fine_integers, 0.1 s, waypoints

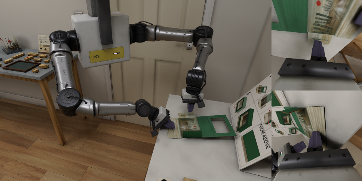R 550 169 815, 38 72 -58, -27 -51 -82, 0. L 518 298 855, 0 0 -100, -47 -88 0, 0. Base. Camera 1088 -251 1427, -78 34 -53, 40 91 -1
55005,16901,81453,-21362,5336,-2747,0,51801,29772,85486,-30467,7623,-27,0,0,0,0

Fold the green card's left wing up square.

54850,16727,80429,-21626,5414,-2677,0,48658,33222,82122,-30480,7631,30,27,43,54,-5
